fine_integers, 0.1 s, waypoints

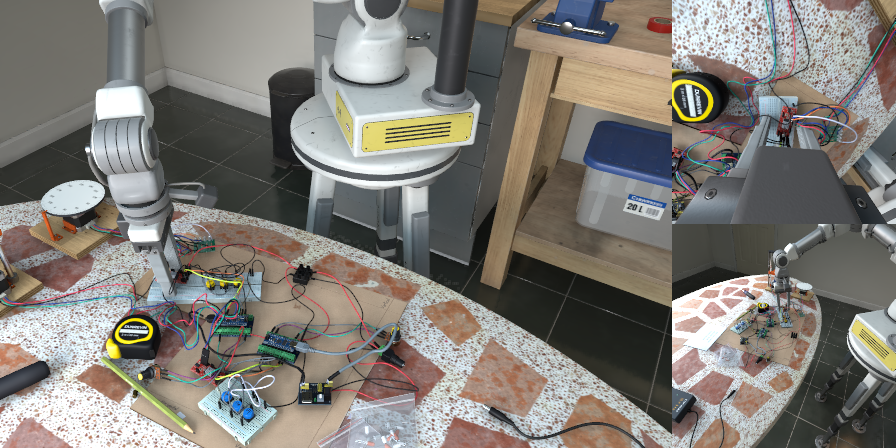R 404 311 27, -7 -12 -99, -20 -97 13, 37. Camera 313 984 625, -18 -77 -62, -97 22 1
40391,31082,2726,30012,-3115,-807,3745

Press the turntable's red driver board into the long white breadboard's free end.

40241,30848,2110,29291,-3376,-987,3746
